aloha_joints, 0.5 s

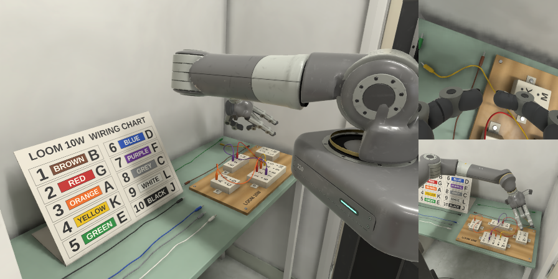R joints 47 91 -78 83 -83 -57 -73, -26 -718 120, -39 -32 -86, -77 63 12, 13, tips 0 -19 158, 30 124 157, 0 17 160, -30 124 157. Torso joints 848. Base. Camera 464 377 562, -27 -88 -38, -96 29 1
[0.814, 1.589, -1.366, 1.447, -1.445, -0.992, -1.280, 0.08, 0.000, -0.019, 0.158, 0.030, 0.124, 0.157, 0.000, 0.017, 0.160, -0.030, 0.124, 0.157, 0.848, 0.000, 0.000, 0.000]

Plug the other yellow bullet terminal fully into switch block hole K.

[0.785, 1.659, -1.315, 1.507, -1.050, -0.806, -1.938, 0.09, 0.000, -0.020, 0.158, 0.030, 0.124, 0.157, 0.000, 0.017, 0.160, -0.030, 0.125, 0.157, 0.851, 0.000, 0.000, 0.000]
